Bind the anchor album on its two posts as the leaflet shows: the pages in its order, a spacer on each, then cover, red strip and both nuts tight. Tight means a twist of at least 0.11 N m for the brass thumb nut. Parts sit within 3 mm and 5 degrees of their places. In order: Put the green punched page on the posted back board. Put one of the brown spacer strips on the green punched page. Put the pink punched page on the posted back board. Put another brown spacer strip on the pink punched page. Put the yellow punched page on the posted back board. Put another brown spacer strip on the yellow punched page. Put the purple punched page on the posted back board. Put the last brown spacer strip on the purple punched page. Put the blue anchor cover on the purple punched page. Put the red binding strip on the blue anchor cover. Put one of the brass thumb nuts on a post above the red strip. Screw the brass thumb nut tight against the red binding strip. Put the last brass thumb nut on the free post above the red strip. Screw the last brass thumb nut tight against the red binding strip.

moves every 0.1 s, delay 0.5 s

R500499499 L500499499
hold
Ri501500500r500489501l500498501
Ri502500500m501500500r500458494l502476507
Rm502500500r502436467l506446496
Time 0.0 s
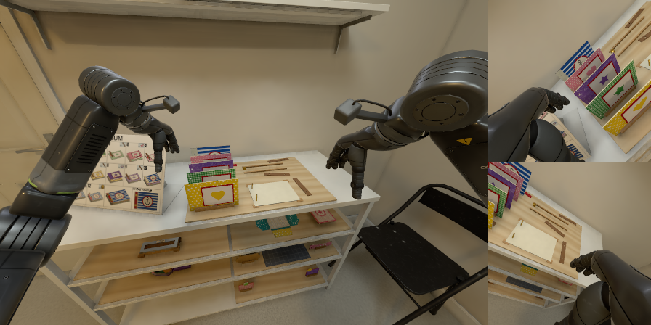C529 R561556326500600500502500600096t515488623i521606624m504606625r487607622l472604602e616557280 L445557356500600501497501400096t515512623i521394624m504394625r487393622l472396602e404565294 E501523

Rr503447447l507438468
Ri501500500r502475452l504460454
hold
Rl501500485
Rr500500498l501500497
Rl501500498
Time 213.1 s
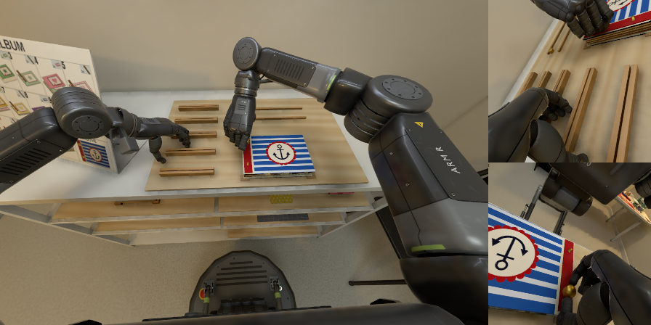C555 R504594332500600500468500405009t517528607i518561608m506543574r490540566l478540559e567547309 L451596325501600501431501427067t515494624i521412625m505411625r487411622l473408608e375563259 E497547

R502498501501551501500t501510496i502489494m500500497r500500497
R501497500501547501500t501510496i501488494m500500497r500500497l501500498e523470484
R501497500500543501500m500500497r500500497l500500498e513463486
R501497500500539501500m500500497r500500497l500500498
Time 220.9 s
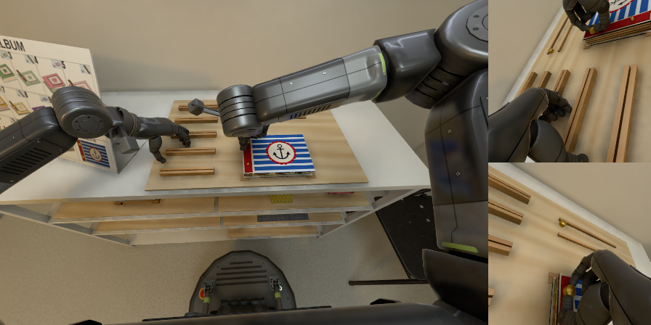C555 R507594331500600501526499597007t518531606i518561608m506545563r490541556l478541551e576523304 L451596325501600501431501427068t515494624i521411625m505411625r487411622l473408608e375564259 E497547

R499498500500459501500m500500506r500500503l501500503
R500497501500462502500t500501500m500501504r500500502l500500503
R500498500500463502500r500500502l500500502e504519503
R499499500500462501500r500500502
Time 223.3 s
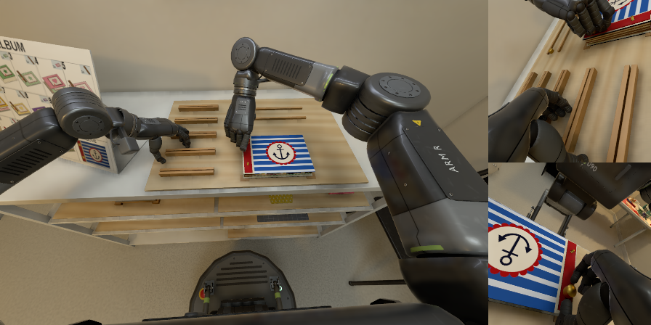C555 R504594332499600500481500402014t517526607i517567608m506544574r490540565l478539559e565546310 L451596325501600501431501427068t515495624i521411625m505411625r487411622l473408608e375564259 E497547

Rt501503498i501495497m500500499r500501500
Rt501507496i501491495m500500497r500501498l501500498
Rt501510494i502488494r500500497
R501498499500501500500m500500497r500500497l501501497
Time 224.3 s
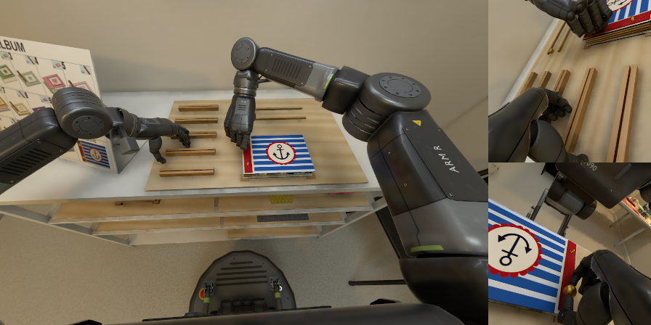C555 R504594332500600500480500402005t518532606i518560608m506544571r490540563l479540557e565546310 L451596325501600501431501427068t515495624i521411625m505411625r487411622l473408608e375564259 E497547

R502499501500553501500e546489483
R502499501500552501500
R502499501500551501500t500510495m500501498r499501499l500501498
R502499500501547501500e521466483
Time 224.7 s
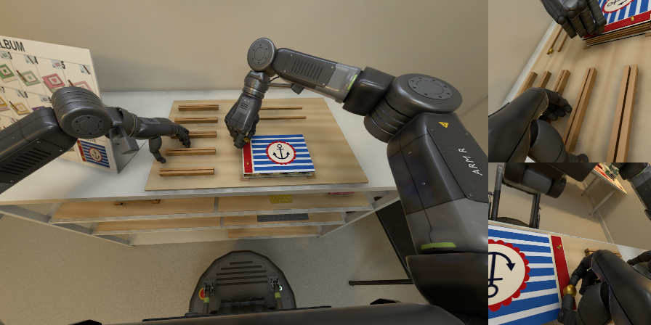C555 R504594333500600501437501422004t518533606i518560608m506544567r490540559l479540554e576545308 L451596325501600501431501427068t515495624i521411625m505411625r487411622l473408608e375564259 E497547

R502499500501542500500
R502498500500537500500r500502499e500460490
R502498500500536500500
R502499500500535500500e493475495
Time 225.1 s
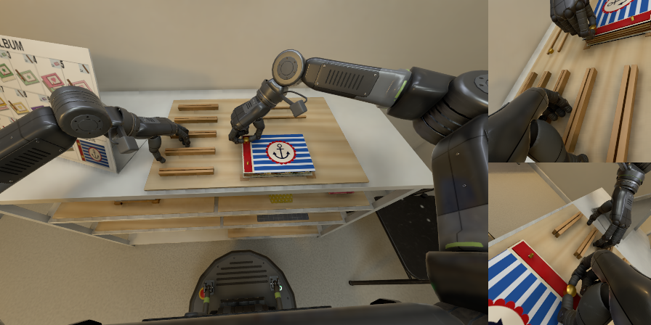C555 R505593333500600500401500484004t518533606i518560608m506544565r490541557l478541552e593541302 L451596325501600501431501427068t515495624i520411625m505411625r487411622l473408608e375564259 E497547

R502499500500534500500e497497501
R502499499500537500500e495514508
R502499499500543500500
R502500499500549501500
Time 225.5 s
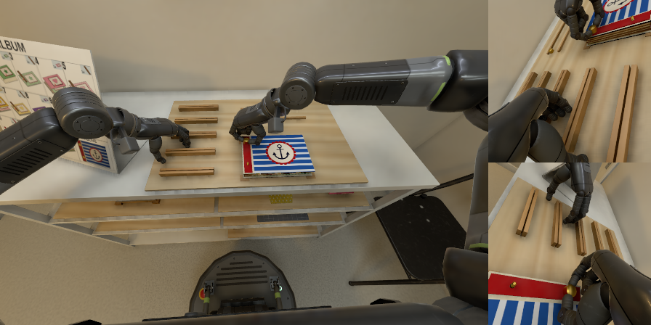C555 R506594333500600500409500540005t518533606i518560608m506545563r490543556l478542551e598528297 L451597325501600501431501427068t515495624i520411625m505411625r487411622l473408608e375564259 E497547

R501499499500552501500e463490513
R501499499500552500500
R501499499500552499500e450491512
R501499499500542500500t500506497i501493496
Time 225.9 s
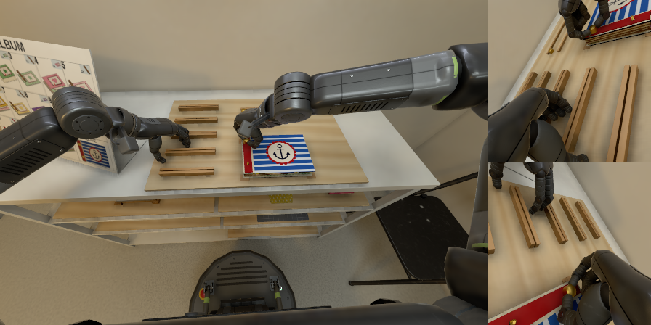C555 R507594332501600500440500580005t518533606i518560608m506545563r490543556l478542551e596524296 L451596325501600501431501427068t515495624i521412625m505411625r487411622l473408608e375564259 E497547

R501499499500523500500t500501500i500499500
R502499500500497500500t500499500i500501500
R502500501499469500500t500498500i500502500
R502500501499450500500t500497500i500502499e545505489
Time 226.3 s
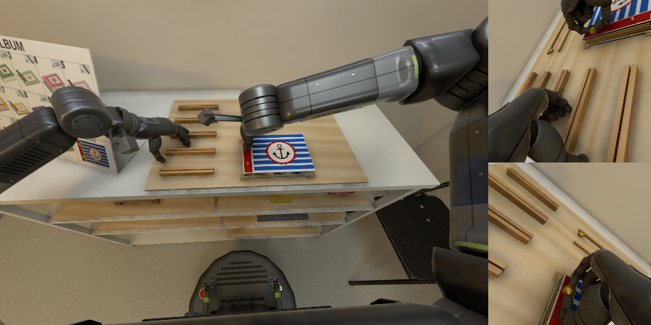C555 R507594331500600500507500600005t518532606i518560608m506545563r490543556l478542551e583522302 L451596325501600501431501427068t515495624i521411625m505411625r487411622l473408608e375564259 E497547

R501500500499442500500t500497501i500503500
R500499500500444500500t499493501i499507500m500499504r500499502l500499501e544507484
R500500499500450501500t499494500i499506500m500500506r500498506l501498505e534503485
R500498500500456501500t499498499m500500506r500498504l500498504
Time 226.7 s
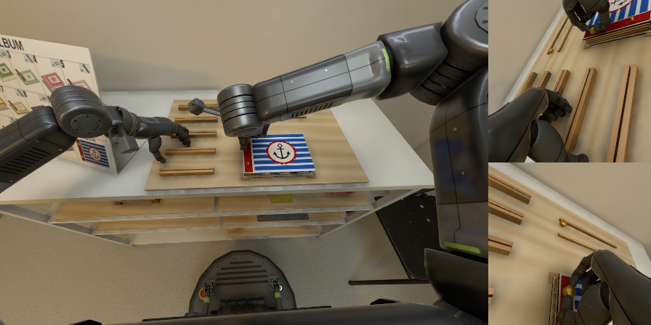C555 R507593330500600501526499597007t518531607i518561609m506545563r490543556l478542551e574521303 L451596325501600501431501427068t515494624i521411625m505411625r487411622l473408608e375563259 E497547

R500498500500459501500m500500506r500497504l501498504
R499498500500462502500m500499505r500498504l500499504
R499499500500464502500m500499504l501499504e506514501
R499499500500464501500l500501503
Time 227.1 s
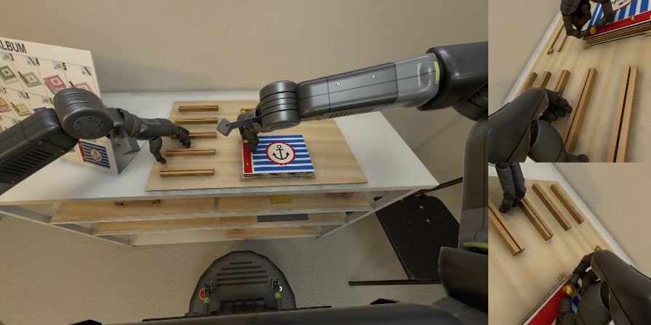C555 R507594332502600500452501588014t518526608i517566608m506544565r490543557l478541551e591525299 L451597325501600501431501427068t515495624i520412625m505411625r487411622l473408608e375564259 E497547

R499498500500461501500m500500501r500500502l501500502
R500500499500459500500l500500501
R500500499500455500500r500501501e481527515
R499500499500449500500r500501501
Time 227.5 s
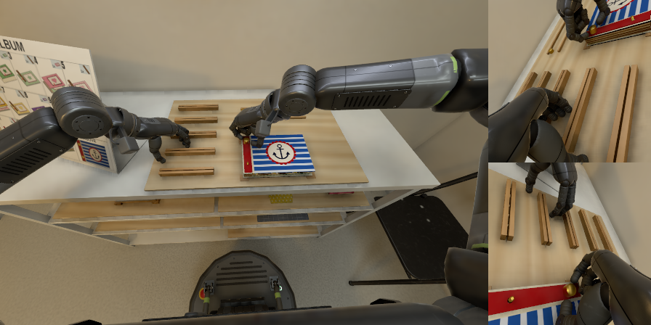C555 R507594332501600500410501544016t517525607i517569608m506543573r490539563l478539558e599528296 L451596325501600501431501427068t515495624i520412625m505411625r487411622l473408608e375564259 E497547

R498499498500443500500e459517519
R499499498500442500500
R499498498500441500500e445505516
R500499498500442500500
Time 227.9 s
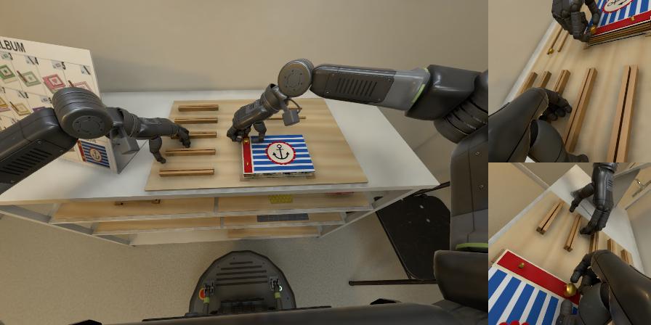C555 R506594333500600500400500496016t517525607i517569608m506543574r490539565l479539560e598537299 L451596325501600501431501427068t515495624i520412625m505411625r487411622l473408608e375564259 E497547

R500499498501451499500
R501500499501473499500
hold
hold
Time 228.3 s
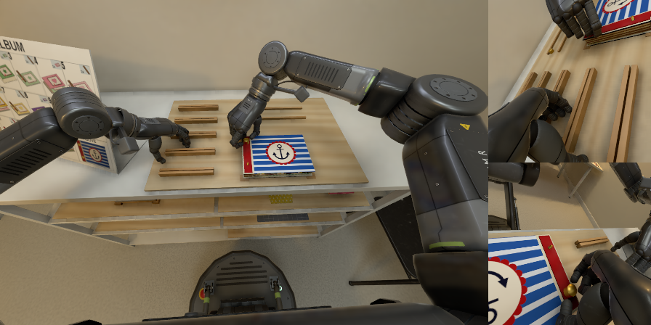C555 R505594333499600500432500427016t517525607i517569608m506543574r490540566l478539560e583545306 L451596325501600501431501427068t515495624i521412625m505411625r487411622l473408608e375564259 E497547

hold
R499499499t500502500i500497500
Rt501508500i501492500
R500500499500501500500t501509500i501493500e499496500
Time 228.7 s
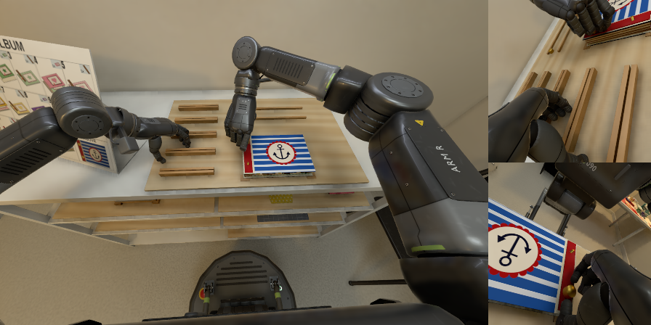C555 R504594332499600500480500402016t517525607i517569608m506543574r490540566l478539560e566546309 L451596325501600501431501427068t515495624i521411625m505411625r487411622l473408608e375564259 E497547

R501500500500505500500t500503498i500497498r500500499l501500499
R501499500500522500500t500505497i501495497m500500497r500500497l501500498
R501499500500540500500t501508495i502492495l501500497
R502498501500550500500t501509496m500500497r500500497e547498491
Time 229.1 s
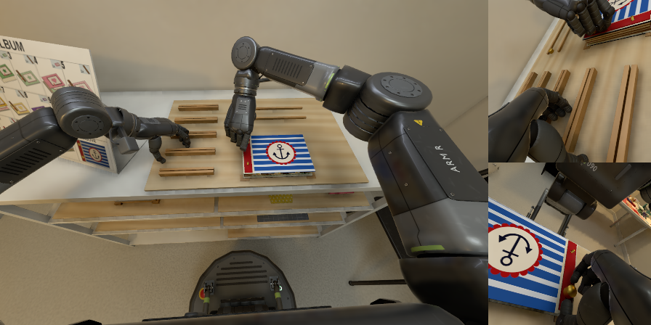C555 R504594332499600500480500402014t517526607i517567608m506543574r490540566l478539560e565546309 L451596325501600501431501427068t515495624i521411625m505411625r487411622l473408608e375564259 E497547

R502498501500551501500t502510496i502491496m500500497r500500497l501500497
R502498500500552501500i501490496m500500497r500500497e548490484
R502498500500552501500t501510496m500500497r500500497l500500498
R501498499500551501500m500500497r500500497l500500498
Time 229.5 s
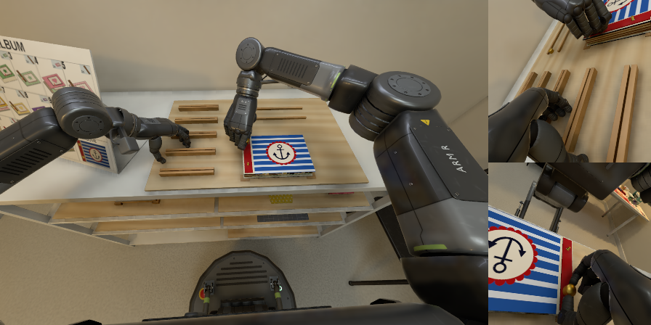C555 R504594332500600500461500408005t517532605i518561606m506543572r490540564l479539558e568545309 L451596325501600501431501427068t515495624i521411625m505411625r487411622l473408608e375564259 E497547

R501499500501549501500t501510495m500500497l500500498e526473483
R501499500501544501500e514462485
R501499499500539501500m500500497r500501498l500501498
R501499499500536501500
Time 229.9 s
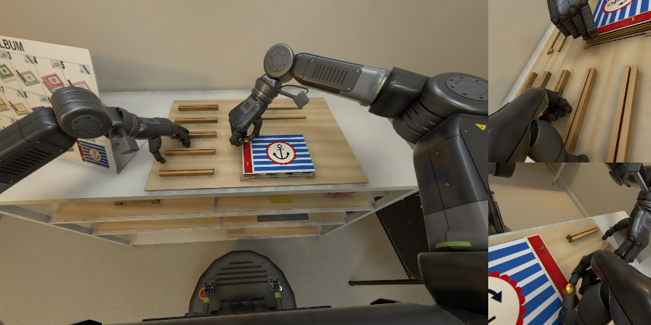C555 R505594333500600500410501457004t518533606i518561607m506543569r490540561l479539555e587543304 L451596325501600501431501427069t515495624i521411625m505411625r487411622l473408608e375564259 E497547

R501499499500534500500
R501499499500533500500m500501499r499501499l500501499e491480497
R501499499499534500500t502509496i502491496e495501503
R501499499500540500500t502510495i502490495r499502499e492512509
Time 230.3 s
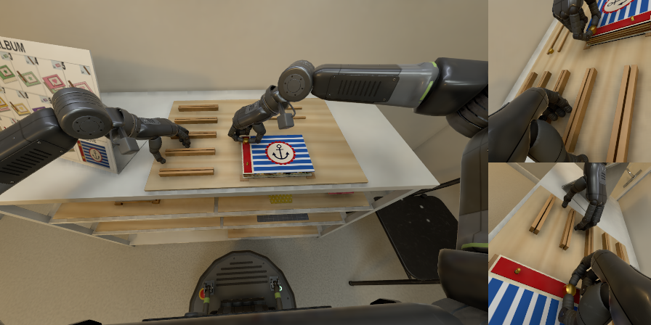C555 R506594333500600501402500521004t517533606i518561607m507543565r491540558l479539553e598533298 L451596325501600501432501427068t515495624i520411625m505411625r487411622l473408608e375564259 E497547

R501499499500546500500l500501500
R501499499500550500500m500501500
R501499499500551500500e460491513
R501499499500552499500
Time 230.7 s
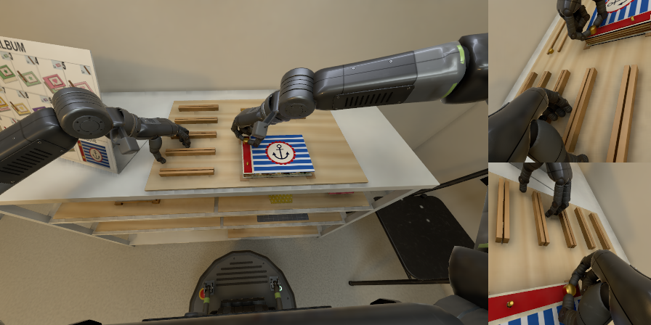C555 R507594332500600501423500563004t517533606i518561607m507544563r490541557l478540551e596520295 L451596325501600501431501427069t515495624i520411625m505411625r487411622l473408608e375564259 E497547

R501499499500552499500t501510496i502491496
R500499500500538499500t500505498i500496498e464497508
Rt501500500i499500500
R501499501499489499500t501499500i500501500
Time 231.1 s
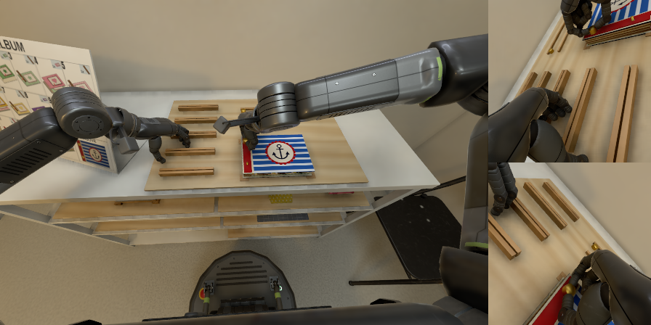C555 R507594331499600500476500597005t518533606i518560607m506545563r490543556l478542551e590522299 L451596325501600501431501427069t515495624i520411625m505411625r487411622l473408608e375564259 E497547

R502500501499462499500t501498500i500502500
R501500501499447500500t500497500i500502499e551506488
R501500501499442500500t500496499i500504499
R500499501500446500500t499493501i499506500m500499505r500500503l501498502e542506485
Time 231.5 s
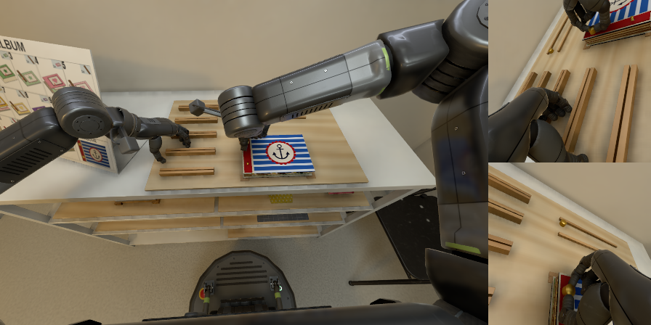C555 R506594331500600501534499594005t517533606i518560607m506545563r490543556l478542551e573520303 L451597325501600501431501427069t515495624i521411625m505411625r487411622l473408608e375564259 E497547

R500498500500452500500t499496500m500498507r500499504l501497503
R500498500500457501500m500498507r500498507l501498505e519504491
R500499500500461501500m500500506r500499504
R500498501500463501500m500500505r500501504l500500502
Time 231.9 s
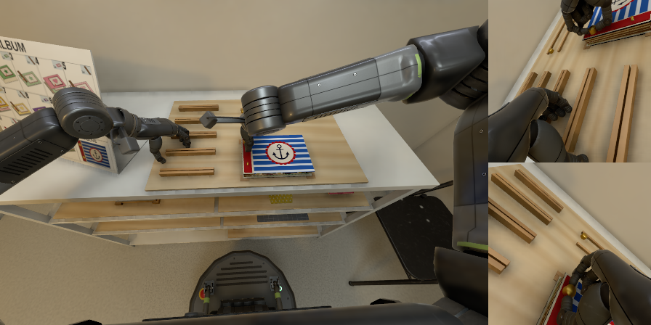C555 R507594331500600500483500598009t518530607i518563607m506545563r490543556l478542551e583521301 L451596325501600501431501427068t515495624i521412625m505411625r487411622l473408608e375563259 E497547

R500499500500465501500r500500502l500500502e505517503
R500499500500465501500r500500502
R499499500500463501500
R499499499500461500500r500500501l501500502
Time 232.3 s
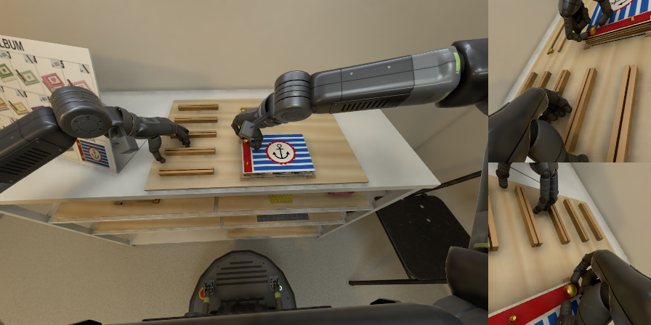C555 R507594332501600500426501567016t517525607i517568607m506543570r490541561l479539555e596523296 L451596325501600501431501427068t515495624i521412625m505411625r487411622l473408608e375564259 E497547

R499500499500455500500r500499501e481528515
R499499499500449500500
R499499498500443500500r500499501l500500501e457518520
R499500498500441500500
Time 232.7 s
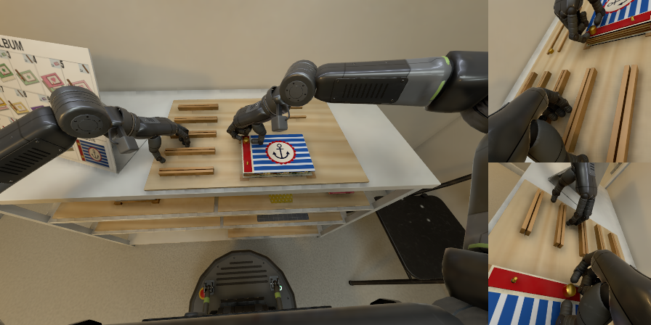C555 R506593333500600501403500523016t517525607i517568607m506543574r490541564l478539558e599529296 L451596325501600501431501427068t515495624i521412625m505411625r487411622l473408608e375564259 E497547

R499499498500441500500e444505516
R500500497500441499500
R500499498501453499500
R500500499501475499500
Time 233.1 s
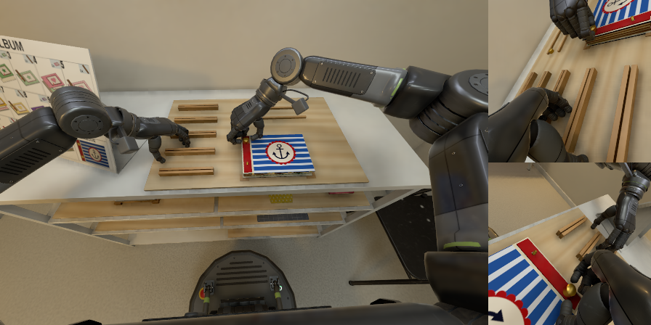C555 R505593333500600500409500458016t517525606i517568607m506543574r490540565l479539559e592541302 L451596325501600501431501427068t515495624i520412625m505411625r487411622l473408608e375564259 E497547

hold
hold
hold
R501499499t500503500i500498501
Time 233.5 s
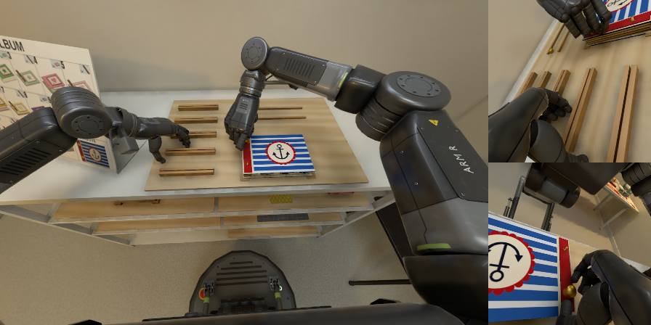C555 R504594332499600500474499403016t517525606i517568607m506543574r490540566l479539560e567545309 L451596325501600501431501427069t515495624i521411625m505411625r487411622l473408608e375564259 E497547

Rt501509500i501492501
Rt500504500i500499500
Rt501505498i501496498m500500498r500500498l500501498
Rt500496500i501496500m499500500r500500501l501500500
Rt500499499i500496499r500501500
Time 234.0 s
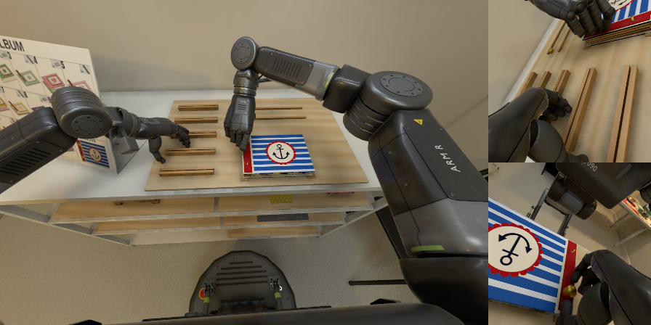C555 R504594332499600500480500402016t517525606i517568607m506543574r490540566l479539560e565545309 L451596325501600501431501427069t515495624i521411625m505411625r487411622l473408608e375564259 E497547

Rt500503498i501494498m500500498r500501498l500500499
Rt501511496i502490495m501500497r500500497l500500497
Rt501510496i502490495r500500497l501500497
R501498500t501510496i501489495m500500497r500500497l501501497
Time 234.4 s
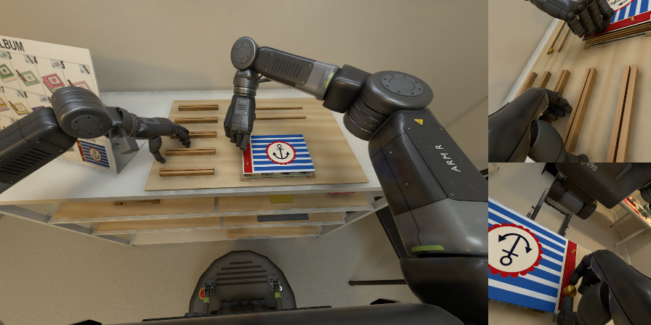C555 R504594332499600500480500402009t517530606i518565607m506543574r490540566l478539559e565545309 L451596325501600501431501427069t515495624i521411625m505411625r487411622l473408608e375564259 E497547

Rt501510496i501489495m500500497r500500497
R501499500500501500500m500500497l500500498
R500499500500505500500m500500497r500500497l500500498
R500500500500522500500m500500497l500500498e519498498
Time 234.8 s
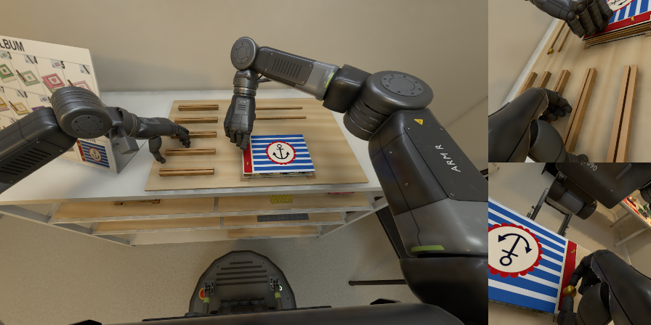C555 R504594332500600500480500402005t517531605i519560607m506543572r490541564l479539558e565545309 L451596325501600501431501427069t515495624i521411625m505411625r487411622l473408608e375564259 E497547

R501500500500540500500
R501500500500549500500i502488494m500500497r500501498l500501498e546497491
R502500500500552500500
R502499501501552501500e546491485
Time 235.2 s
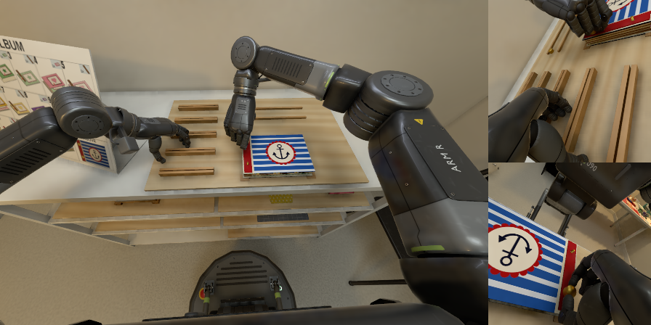C555 R504594332500600500480500402004t517532606i518560608m507543568r490540561l479540555e565545309 L451596325501600501431501427069t515495624i521411625m505411625r487411622l473408608e375564259 E497547

R502499501501552501500m500501499r500501499l500501499
R502500501500551501500e536482482
R502500500500550501500
R502499500500544501500m500501500r499501499e515462484
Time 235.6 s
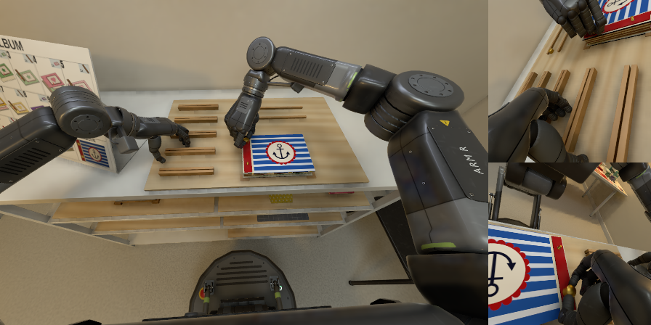C555 R504593332500600500438500421004t517532606i518560608m507543565r490541558l479540553e577544307 L451596325501600501431501427069t515495624i521411625m505411625r487411622l473408608e375564259 E497547

R502499500500539500500
R502499500501535500500
R501500500501533500500
R501500500500533500500e491478496
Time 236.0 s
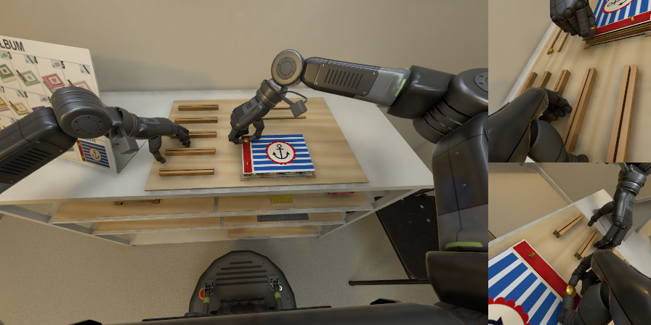C555 R505594333500600500402500483005t517532606i518560608m507544563r490542557l478542551e594539301 L451596325501600501431501427069t515495624i520411625m505411625r487411622l473408608e375564259 E497547

R501500500499533500500e495498502
R502500499500537500500e495513508
R502500499500544500500
R502500499500550500500
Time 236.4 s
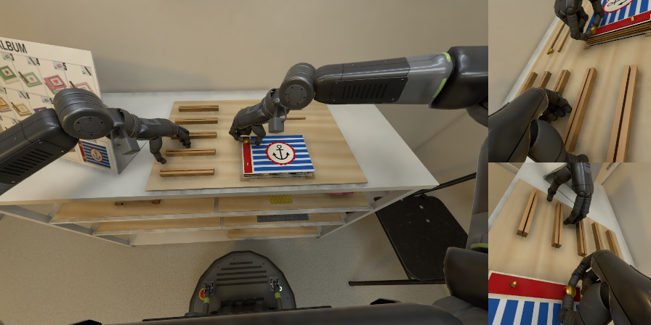C555 R506594333500600500408500539005t517532606i518560608m507545563r490543556l478542551e597524296 L451597325501600501431501427069t515495624i520411625m505411625r487411622l473408608e375564259 E497547

R501500499500552500500e459490513
R501500499500553500500
R501500499500552500500t501509496i502489494e452494511
R502500499500539500500t500504498i501494498
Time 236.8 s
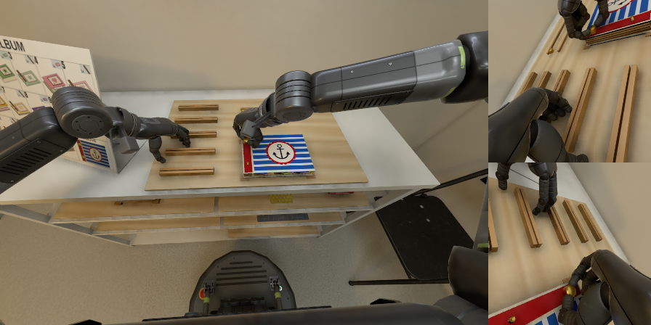C555 R507594332500600500436500577005t517532606i518560608m507545563r490543556l478542551e595521296 L451596325501600501431501427069t515495624i520411625m505411625r487411622l473408608e375564259 E497547

R502500499500519499500t500500499i500499500
R502500500499491500500t500499500i500501500
R501500501499464500500t500498500i500502500e533501493
R501500501499447500500t500497500i500502499
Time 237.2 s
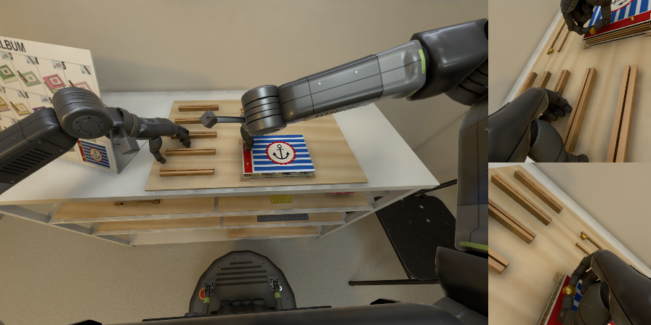C555 R507594331500600500502500600005t517532606i518560608m507545563r490543556l478542551e580519301 L451596325501600501431501427069t515495624i521411625m505411625r487411622l473408608e375564259 E497547

R501500500500442500500t499496501i499503500e551508486
R501499500500445500500t499493501i499507500m500499505r500498503l500500502
R500498500500452501500t499496500m500498507r500498507l500499504e529502487
R500499500499458501500m500498508l501497505
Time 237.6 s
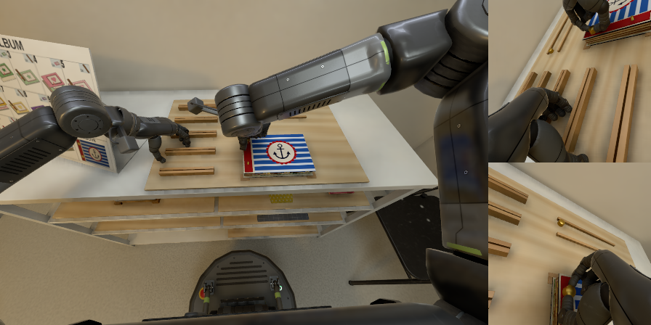C555 R507593330500600501530499595006t517532606i518561608m507545563r490543556l478542551e573518302 L451596325501600501431501427069t515495624i521411625m505411625r487411622l473408608e375564259 E497547

R499498500500461501500t500501499m500500506r500499506l501498506
R499498500500463501500m500501504r500500504
R498498500500464502500r500500502e512531504
R499498500500463501500m500500502r500500501l500500502
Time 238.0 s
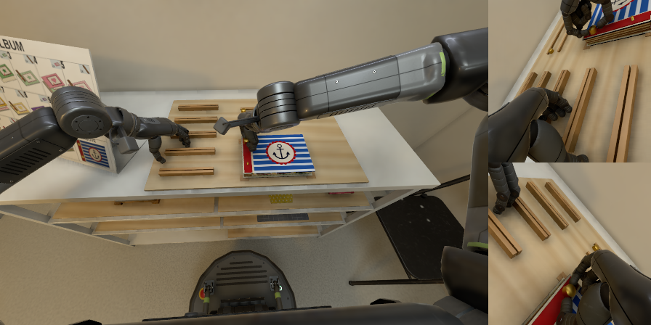C555 R507594331501600500457500590013t517527607i517564608m507545564r490542557l478542551e591521297 L451596325501600501431501427069t515495624i520412625m505411625r487411622l473408608e375564259 E497547

R500499500500461500500
R499499499500459500500
R498500499500454500500
R499499499500448501500e469524518
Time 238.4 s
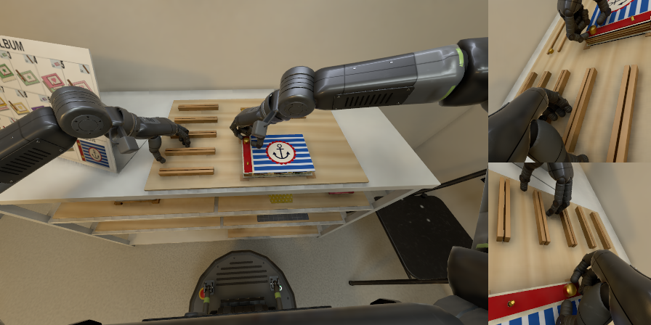C555 R507594332501600500416501554016t517525606i517569608m507543572r490540565l479539558e597523295 L451596325501600501431501427069t515495624i521411625m505411625r487411622l473408608e375564259 E497547

R499499498500443501500
R499499498500441500500e450510518
R499500498501441499500
R499499498501441499500e443499511
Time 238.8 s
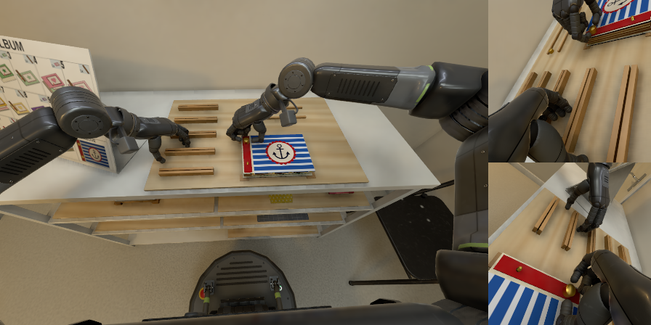C555 R506594333501600500400501503016t517525606i517569608m507543574r490540566l478539560e597537299 L451596325501600501431501427069t515495624i521412625m505411625r487411622l473408608e375564259 E497547

R500500498500453499500
R501499499500475499500
hold
hold
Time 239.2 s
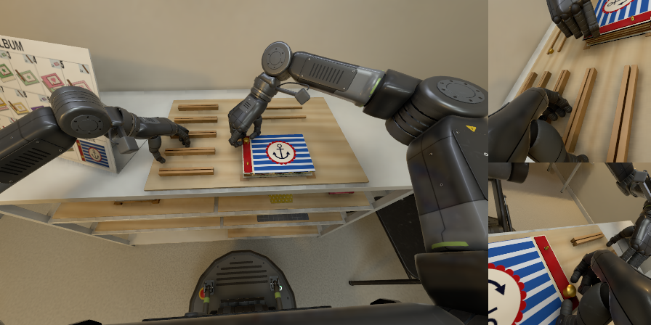C555 R504593333499600500433499426016t517525606i517569608m507543574r490540566l478539560e577546307 L451596325501600501431501427069t515495624i521412625m505411625r487411622l473408608e375564259 E497547

hold
Rt500503500i500497500
Rt501508500i501491500
Rt500506500i500498499
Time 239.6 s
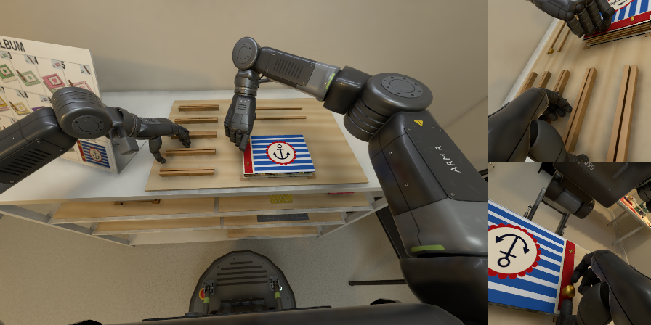C555 R504594332499600499480499402016t517525606i517569608m507543574r490540566l478539560e566546309 L451596325501600501431501427069t515495624i521411625m505411625r487411622l473408608e375564259 E497547

Rt501505498i501495497m500500498r500500499l501500498
Rt500495500i501496500m499500500r500500501l501500500
Rt500495500i500496501
Rt500498500i500501501m500500501r500500501l500500501
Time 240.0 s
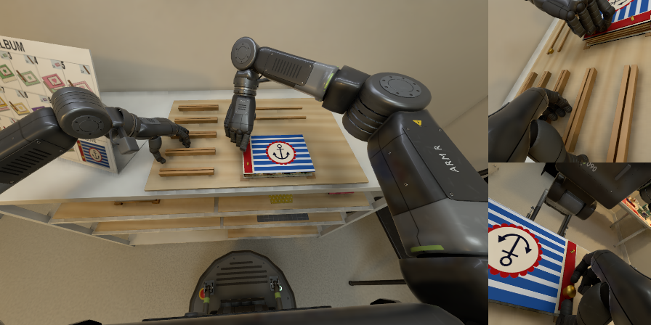C555 R504594332500600500480500402015t517526606i517568608m507543574r490540566l478539560e565546310 L451596325501600501431501427069t515495624i521411625m505411625r487411622l473408608e375564259 E497547

Rt500506498i500497497m500500499r500500498l500500499
R501499500t501512496i502492495m500500497r500500497l500500497
Rt501514495i502488494
Rm500500497r500500497l501500497
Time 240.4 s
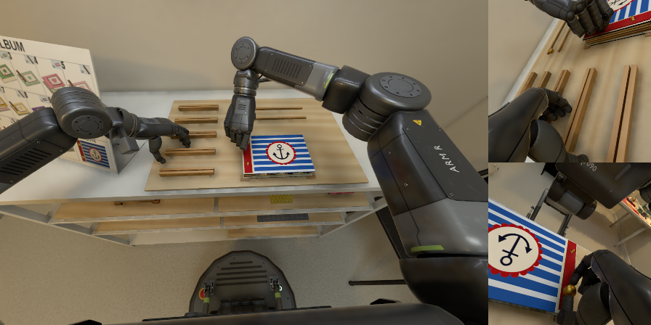C555 R504594332500600500480500402007t518531606i518562606m506543573r490540565l479539559e565546309 L451596325501600501431501427069t515495624i521411625m505411625r487411622l473408608e375564259 E497547

R501499500500501500500t501512495i502488494m500500497r500500497
R500499500500505500500t502513495m500500497l501501498
R500500500500521500500t502512494i503487493m500500497r500500497l500500498
R501500500501539500500m500500497l500500498e537500495
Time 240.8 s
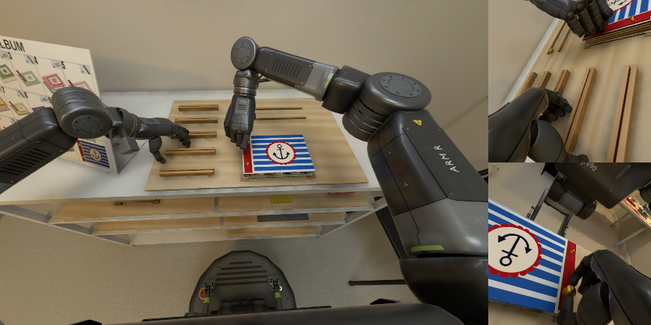C555 R504594332500600500480500402006t518532605i518561606m506543573r490540565l479539559e565546310 L451596325501600501431501427069t515495624i521411625m505411625r487411622l473408608e375564259 E497547

R502500500500549500500
R502500500500550501500t502512494m500500497r500501497l500501498e548496488
R502500501500551501500
R502500500500548501500e541489484
